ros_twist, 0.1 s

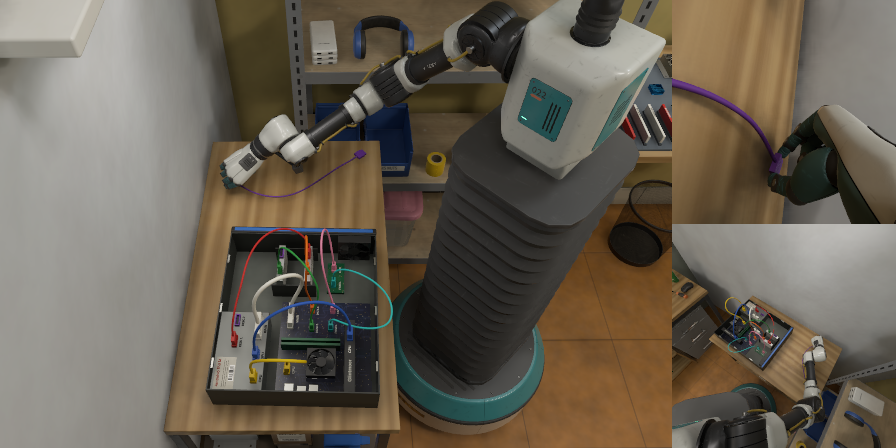R 392 -649 20, 13 -61 -78, 98 22 -1, 10, tips 14 29 125, 15 64 126, 7 44 67, -10 41 60, -21 41 54. Base. Camera 900 296 1215, -41 -43 -81, -72 70 0

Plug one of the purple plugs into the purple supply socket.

twist: {linear: {x: 0.065, y: 0.084, z: -0.001}, angular: {x: 0.13, y: 0.02, z: 0.64}}
gripper: {position: 0.000}
thumb: {thumb_x: 0.000, thumb_y: 0.000, thumb_z: 0.000}
index: {index_x: 0.000, index_y: 0.000, index_z: 0.000}
middle: {middle_x: 0.000, middle_y: 0.000, middle_z: 0.000}
ring: {ring_x: 0.000, ring_y: 0.000, ring_z: 0.000}
little: {little_x: 0.000, little_y: 0.000, little_z: 0.000}
cmd_vel: {linear: {x: 0.000, y: 0.000}, angular: {z: 0.00}}
